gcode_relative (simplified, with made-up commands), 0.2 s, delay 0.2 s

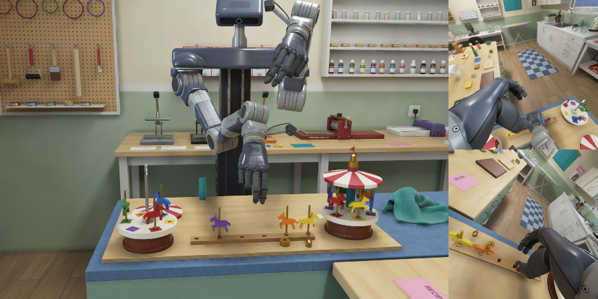R 691 -32 132, 6 -3 -100, 99 -13 6, 22, tips 14 28 124, 24 65 125, 6 65 125, -10 40 66, -22 39 59. L 666 -5 434, 0 -50 -87, -100 0 0, 47, tips 15 -16 125, 24 -78 125, 7 -78 125, -10 -41 66, -21 -39 60. Base. Camera 1675 -220 470, -97 10 -21, 10 100 1

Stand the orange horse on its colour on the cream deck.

T1 G91 G1 X0.9 Y27.6 Z-10.5 A-0.3 B0.2 C1.7 S21.9
T2 G91 G1 X0.0 Y0.4 Z0.0 A0.0 B0.0 C0.0 S47.2
